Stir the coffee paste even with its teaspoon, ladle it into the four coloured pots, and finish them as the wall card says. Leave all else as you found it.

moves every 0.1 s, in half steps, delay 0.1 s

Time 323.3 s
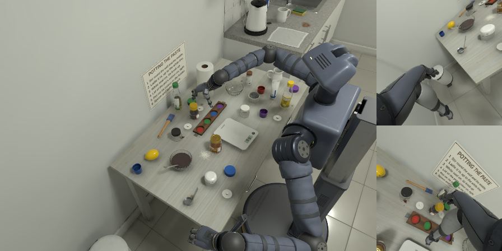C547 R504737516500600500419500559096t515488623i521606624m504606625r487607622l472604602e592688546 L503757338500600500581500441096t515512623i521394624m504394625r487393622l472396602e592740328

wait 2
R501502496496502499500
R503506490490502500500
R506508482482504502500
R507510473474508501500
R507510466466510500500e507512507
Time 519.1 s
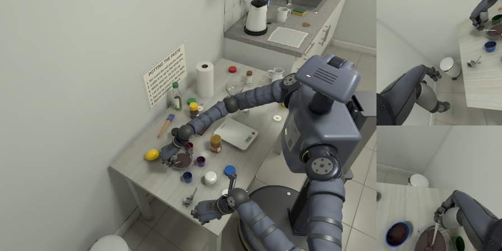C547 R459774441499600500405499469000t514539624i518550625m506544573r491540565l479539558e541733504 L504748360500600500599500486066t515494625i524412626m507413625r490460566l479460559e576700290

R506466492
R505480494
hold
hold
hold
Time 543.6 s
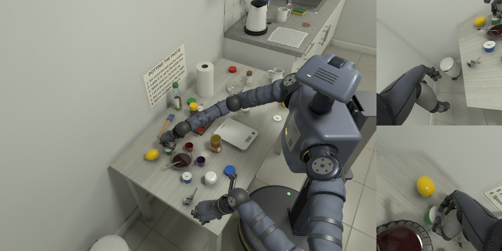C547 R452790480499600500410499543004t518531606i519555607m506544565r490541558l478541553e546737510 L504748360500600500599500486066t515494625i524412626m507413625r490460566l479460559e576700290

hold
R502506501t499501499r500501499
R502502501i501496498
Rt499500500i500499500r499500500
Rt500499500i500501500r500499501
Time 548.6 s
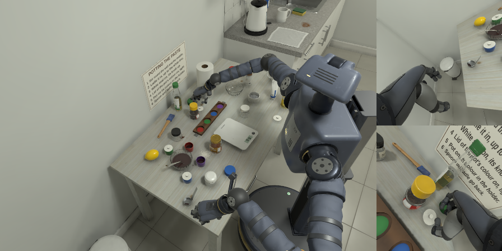C547 R499786566500600500404500526014t518526606i518567608m506543574r490540566l479539559e599711560 L504748360500600500599500486066t515494625i524412626m507413625r490460566l479460559e576700290

R500542500
R500544500
R500538500
R500526500
R500516500e494502498
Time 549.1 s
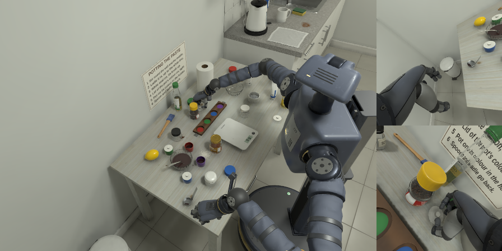C547 R499796566501600500403501526014t518526606i518567608m506543574r490540566l479539559e597717558 L504748360500600500599500486066t515494625i524412626m507413625r490460566l479460559e576700290

R500508500
Ri499501500
hold
Rt500504500i500496500
R500502500t500505500
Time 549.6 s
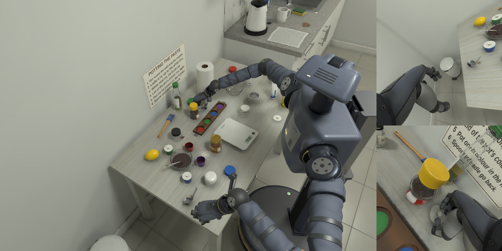C547 R499797566500600500403500526014t518526606i517567607m506543574r490540566l479539559e596717558 L504748360500600500599500486066t515494625i524412626m507413625r490460566l479460559e576700290

Ri500496501
Rt500503500i500496501
Ri500496501
Rt500502500i501495500
Rt500497500i501495500
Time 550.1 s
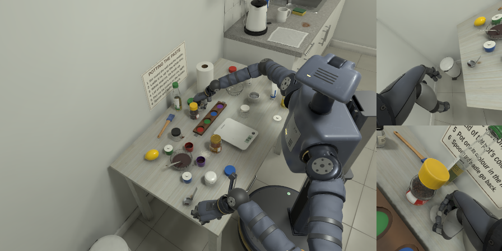C547 R499797565500600500403500526004t517532607i518559608m506543574r490540566l479539559e596717558 L504748360500600501599500486066t515494625i524412626m507413625r490460566l479460559e576700290

Rt500499500i500499500
Rt501503498i500499499m500500499r500500499l500500499
Rt501506498m500500497r500500497l500500497
Ri500498499
R500496500t500503499m500500497r500500497l501501497
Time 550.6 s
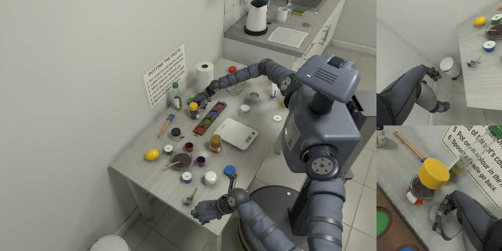C547 R499797565500600500403500526003t518533606i519558607m506543572r490540564l478539557e596717558 L504748360500600500599500486066t515494625i524412626m507413625r490460566l479460559e576700290

R500486500i501496499m500500497r500500497
R500468500m500500497l501501498
R500452500m500500497r500500497l500500498
R500434500
R500418500i500496498m500500497r499501498l500501498
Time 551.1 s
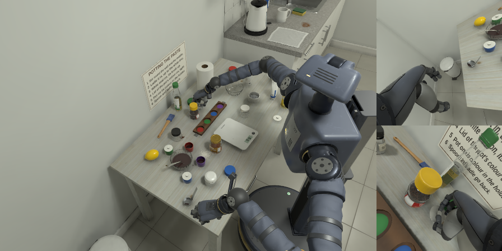C547 R499790566500600500403500526002t518534606i519558608m507544568r491540559l479540554e597714559 L504748360500600500599500486066t515494625i524412626m507413625r490460566l479460559e576700290

R500406500
R498402496500500500500
R496410482m500501499r500502499
R493426463
R489454440
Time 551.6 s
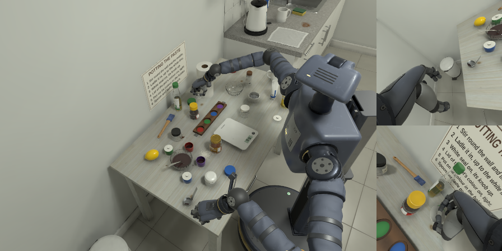C547 R499766563500600500403500526002t518534606i518558608m507544565r490542558l479541552e601703562 L504748360500600500599500486066t515494625i524412626m507413625r490460566l479460559e576700290

R484476419
R479490403
R479496396
R478500393
R478502393
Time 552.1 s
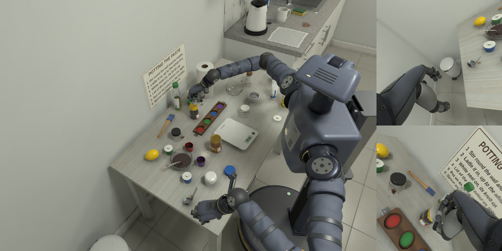C547 R494761540500600500403500526003t518534606i518558608m507544565r490542557l479541552e595709560 L504748360500600500599500486066t515494625i524412626m507413625r490460566l479460559e576700290

R478502393e441544472
R478500393
R478498393
R478502393
R477506395
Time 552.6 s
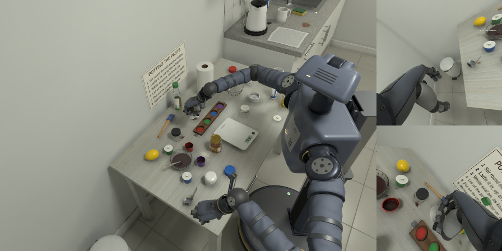C547 R488761511500600500403500526003t518534606i518558608m507544565r490542557l479541552e580721552 L504748360500600500599500486066t515494625i524412626m507413625r490460566l479460559e576700290

R480512397
R482524406
R484536417
R487544439e472526460
R492544460
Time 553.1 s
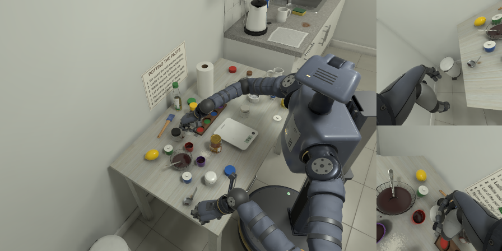C547 R483767486501600500403500526003t518534606i518558608m507544565r490542557l479541552e564732538 L504748360500600500599500486066t515494625i524412626m507413625r490460566l479460559e576700290

R497534480
R500522493
hold
hold
hold
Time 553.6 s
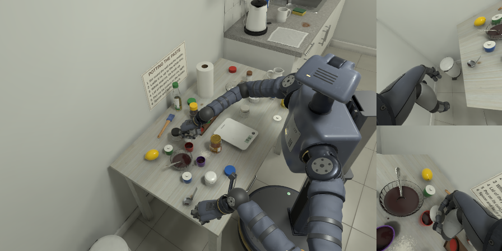C547 R482773483500600500403500526003t518534606i518558608m507544565r490542557l479541552e563735534 L504748360500600500599500486066t515494625i524412626m507413625r490460566l479460559e576700290

hold
R500506500
R499514502t499502499
R500526503
R500536503
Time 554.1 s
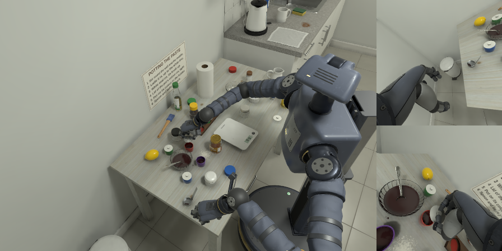C547 R482775483500600500403500526003t518534606i518558608m507544565r490542557l479541552e563736534 L504748360500600500599500486066t515494625i524412626m507413625r490460566l479460559e576700290

R500544503499502502500
R500546503
R499540502
R499532502
R500524500
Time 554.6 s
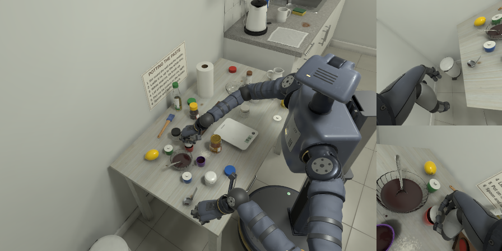C547 R482786484500600500404500527003t517534606i518558608m507544565r490542557l479541552e566739532 L504748360500600500599500486066t515494625i524412626m507413625r490460566l479460559e576700290

R500518500
R501514498
R502516501
R502518501
hold
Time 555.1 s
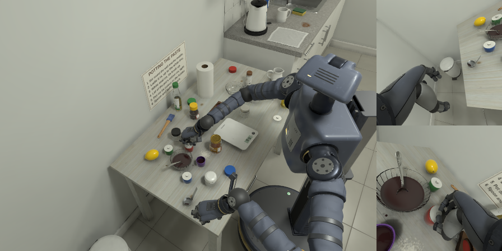C547 R482789483499600500404499526003t517534606i518558607m507544565r490542557l479541552e566741532 L504748360500600501599500486066t515494625i524412626m507413625r490460566l479460559e576700290

hold
hold
hold
R502516501500502497500
R503516502500512497500
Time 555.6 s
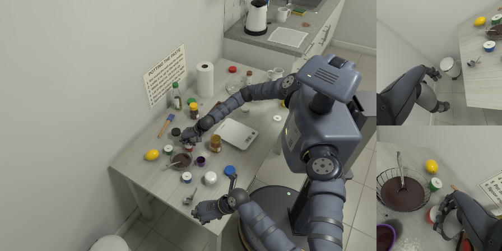C547 R481789483499600500404499526003t517534606i518558607m507544565r490542557l479541552e566741532 L504748360500600501599500486066t515494625i524412626m507413625r490460566l479460559e576700290

R503516502500522497500
R503516502502528497500
R503516502502526497500
R502516504500506497500
R502516504500486497500
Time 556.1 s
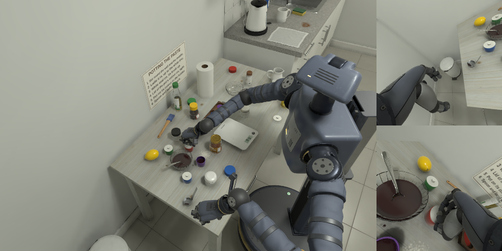C547 R481789483498600500410499543002t516534605i518558607m507544565r490542557l479541552e565743528 L504748360500600501599500486066t515494625i524412626m507413625r490460566l479460559e576700290

R502516504500474497500
R502516504501474496500
R502516504500484497500
R500516503500494497500
hold
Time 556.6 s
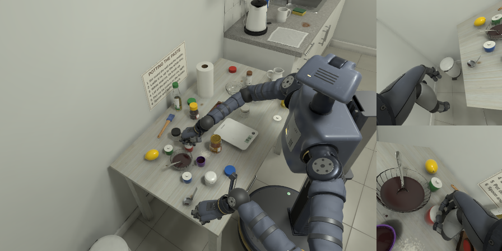C547 R481789483499600500404499527003t518534605i518558607m507544565r490542557l479541552e566742531 L504748360500600501599500486066t515494625i524412626m507413625r490460566l479460559e576700290

hold
hold
hold
R503518502501508498500
R503522502501520498500
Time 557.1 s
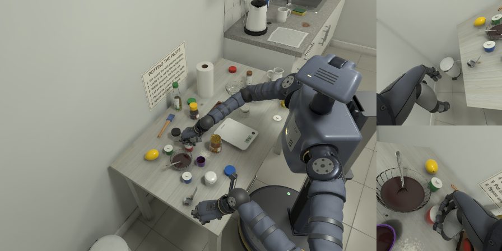C547 R481789483499600500404499527003t518534605i518558607m507544565r490542557l479541552e566741531 L504748360500600501599500486066t515494625i524412626m507413625r490460566l479460559e576700290

R503524502500528497500t500501500i501495498
R503526502501528496500t501502499i501496499
R502526504501510496500
R502528504501488496500
R502524504500476497500
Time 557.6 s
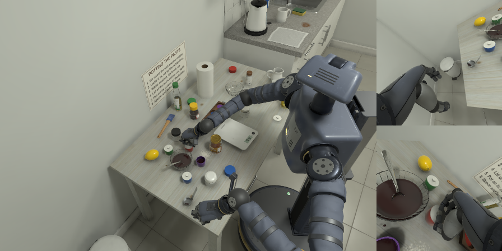C547 R481790483498600500409499541003t517534605i519559606m507544565r490542557l479541552e565744527 L504748360500600501599500486066t515494625i524412626m507413625r490460566l479460559e576700290

R502524504501474496500
R502526504501480496500
hold
hold
hold
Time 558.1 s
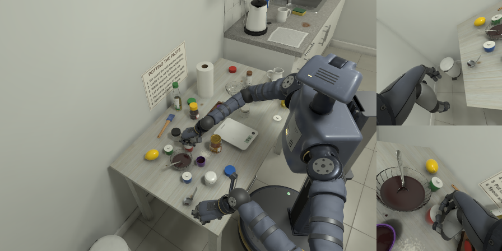C547 R481790483498600500404498526003t519534605i519559606m507544565r490542557l479541552e567742531 L504748360500600501599500486066t515494625i524412626m507413625r490460566l479460559e576700290

hold
hold
hold
R503522502
R503520502i500497500
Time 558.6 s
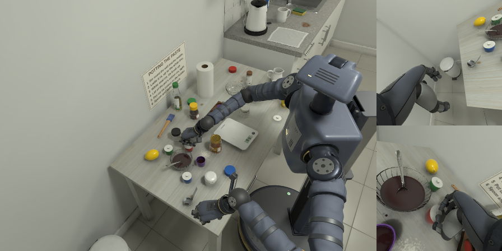C547 R481790483498600499404498526003t519534605i519559606m507544565r490542557l479541552e567742531 L504748360500600501599500486066t515494625i524412626m507413625r490460566l479460559e576700290

R503518502t500501500i500499500
Rt500499500i500501500
Rt500497501i500502500
Rt500496501i500503501
R502516501t500494501i500505501
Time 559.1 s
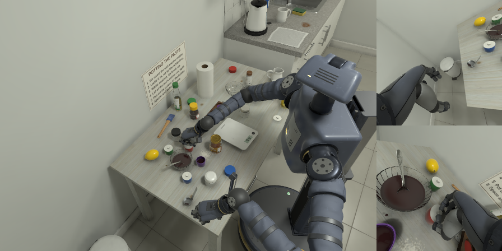C547 R481790483499600500403499526003t519534604i519559605m507544565r490542557l479541552e567742531 L504748360500600501599500486066t515494625i524412626m507413625r490460566l479460559e576700290

Rt499492504i499508503m500499504r500498503l500499503
Rt498492504i498509504m500500506r500497504
R503514502t498492504i497509504m500500506r500497504
R503512502t498492504i497508504m500500505r500500505l500500502
R504504505t499493503
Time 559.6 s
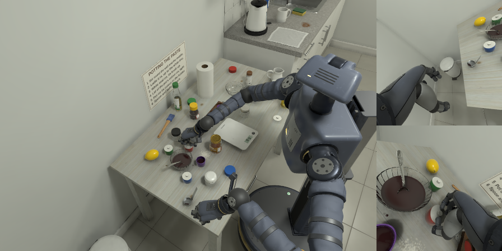C547 R481790483499600500403499526013t517527605i517567606m507544571r490539562l478540555e567742531 L504748360500600501599500486066t515494625i524412626m507413625r490460566l479460559e576700290

R504490505501500496500t500498501i499501501m500500502r500501503l501499504
R502476504t501503499i501497499m500500499r500501500l501499502
R502462501501500498500t501506498i501495498m500500497r500500497l500500498
R502458501501500498500r500500497l500500497
R502468501t500498501i500501501m500500503r500500502l500499502
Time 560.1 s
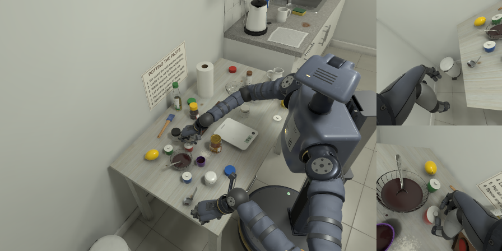C547 R482784484501600500403501526012t517528605i518566606m507544571r490540563l479540556e566741532 L504748360500600500599500486066t515494625i524412626m507413625r490460566l479460559e576700290

R500480500501500498500t500498501r500500502l500500502
R500492500r500500502l500500502
Rr500500501l500500502
hold
hold
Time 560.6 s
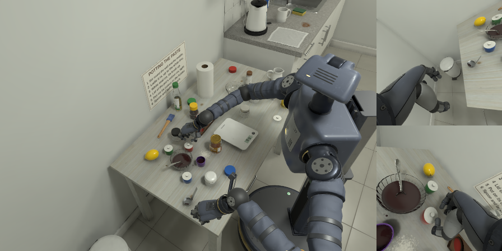C547 R482781484502600501403502526014t517526606i518567607m507544575r490540565l478539559e565739532 L504748360500600500599500486066t515494625i524412626m507413625r490460566l479460559e576700290

Rt500499501i499502502
Rt501494509i499509511m499501510
Rt502483516i500523517m498513533
Rt499473516i503531513m499543547
Rt497471507i505526504m501557536
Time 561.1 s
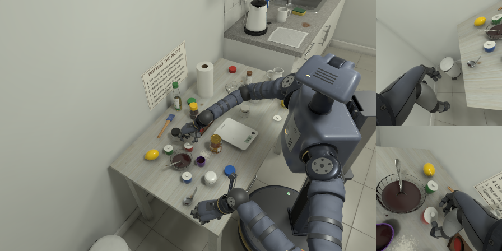C547 R482781484502600501403502526039t519514620i517586624m505550600r490540566l478539560e565739532 L504748360500600500599500486066t515494625i524412626m507413625r490460566l479460559e576700290

Rt499481501i506512499m502547514
Rt499491499i504504499
Rt499496499m500508499
hold
Rm500501500
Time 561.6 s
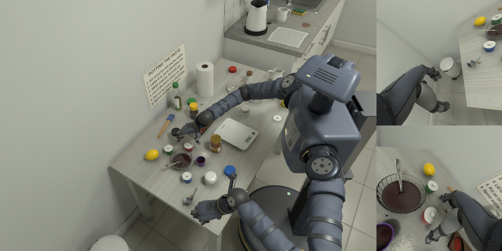C547 R482781484502600501403502526096t516489623i523606624m506606625r490540566l478539560e565739532 L504748360500600500599500486066t515494625i524412626m507413625r490460566l479460559e576700290

R500496500
R500490500t500499500
R502478504
R506464509
R515452521500502500500t500508501i500492501m500491500
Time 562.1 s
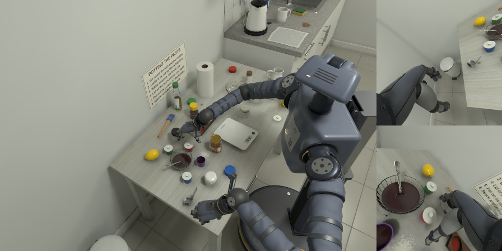C547 R483777484502600501404502526096t515487623i523606624m506606625r490540566l478539560e565738532 L504748360500600500599500486066t515494625i524412626m507413625r490460566l479460559e576700290

R527448537500504500500t500514501i500488501m500488500e517470537
R539444555500506500500t500514501i500487500m500488500
R550446568500508500500i500496500m500495500
R555452577498508499500i500496500m500495500
R558458581498508499500t499495499m500498500
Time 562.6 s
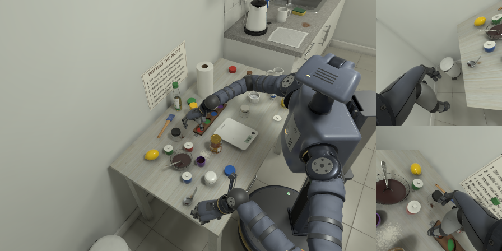C547 R492764497502600501405501531074t516504625i523592625m506593625r490540566l478539560e571731543 L504748360500600501599500486066t515494625i524412626m507413625r490460566l479460559e576700290

R552468585500508500500t500500501i500495500m500494500r500500499l501500498
R543482590500510500500t500502500i500499500m500498500r500500501l501500500
R529492597500510500500t500505500i500499500r499500500l500500499
R517496603500510500500t500506500i500498500m500499500r500500497l500500498
R508498609500510500500t500506500i500497500m500498500r500500497
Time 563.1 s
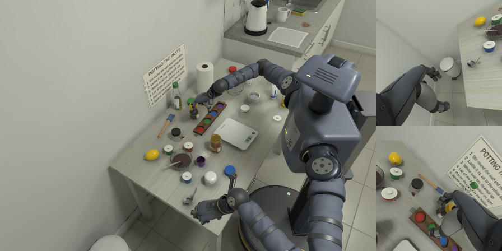C547 R503758521501600500408501539069t515505625i523588625m506589625r490540566l479539559e590717557 L504748360500600501599500486066t515494625i524412626m507413625r490460566l479460559e576700290

R504500611500512500500t500498499i500501500m501500500r500500501l500500501
R500502609500512500500t500496499i500503500m500502500r500500502
R493502606502512501500r500500502
R481506602502510501500t500499500r500500501
R467516597502510501500
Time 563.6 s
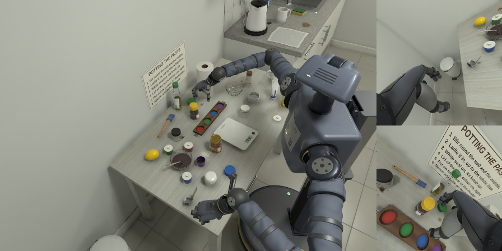C547 R503758550501600500412501548070t515504624i523589625m506589625r490540566l478539559e601704562 L504748360500600501599500486066t515494625i524412626m507413625r490460566l479460559e576700290

R456528589499510502500e471530492
R449540584500508500500
R450548580502508501500
R453554572502508501500
R460552560502506501500
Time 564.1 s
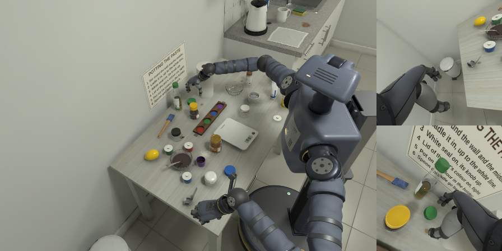C547 R491767573501600499416501555070t515504624i523589625m506589625r490540566l478539559e594712559 L504748360500600500599500486066t515494625i524412626m507413625r490460566l479460559e576700290

R468550544502504501500
R481540526
R492526511502502501500
R499514502
hold
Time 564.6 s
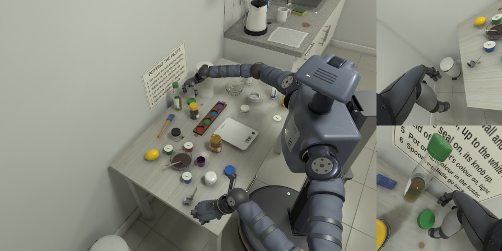C547 R486777582500600499418500557070t515504624i523589625m506589625r490540566l478539559e585720555 L504748360500600500599500486066t515494625i524412626m507413625r490460566l479460559e576700290

hold
R498500499
hold
R500502500
R500508500
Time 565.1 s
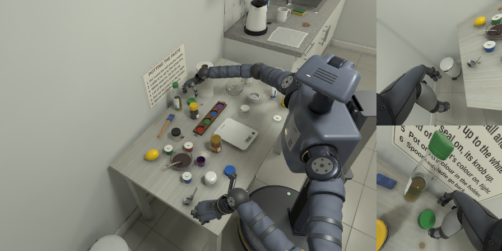C547 R486778582500600500418500558070t515504624i523589625m506589625r490540566l478539559e585720554 L504748360500600500599500486066t515494625i524412626m507413625r490460566l479460559e576700290

R501518498
R501530496
R501538496
R501544496
R501544498
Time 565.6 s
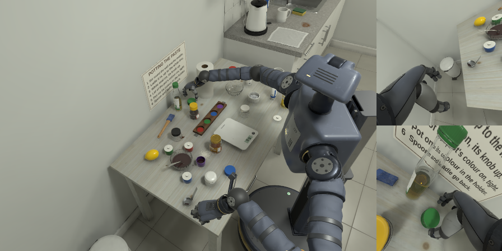C547 R486785581500600500418500557070t515504624i523589625m506589625r490540566l478539559e584723553 L504748360500600500599500486066t515494625i524412626m507413625r490460566l479460559e576700290

R500540497
R500528500
R500516500
R500508500
hold
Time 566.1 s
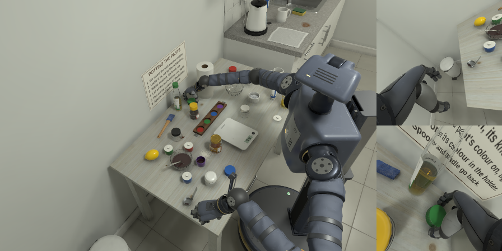C547 R486793581500600500418500558070t515504624i523589625m506589625r490540566l478539559e583726551 L504748360500600500599500486066t515494625i524412626m507413625r490460566l479460559e576700290

hold
Rt500504500i500496500m500496500
Rt500512500i500488500m500488500
Rt500512500i500488500m500488500
Rt500511500i500488500m500488500
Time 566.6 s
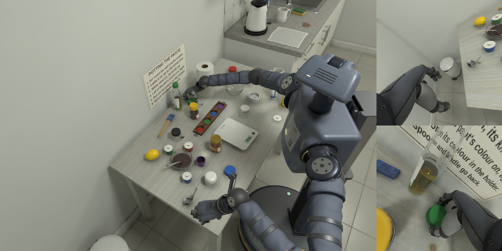C547 R486793581500600500418500557055t515512625i523581626m506581625r490540566l478539559e583727551 L504748360500600500599500486066t515494625i524412626m507413625r490460566l479460559e576700290

Rt500505500i500499500m500498500
Rt501519497i499494499m500494498r500500498l501500498
Rt503532493i499488498m500488496r500500497
Rt503534492i499484497m500484495r500500497l501500497
Rt503535490i499480496m499480494r500500497
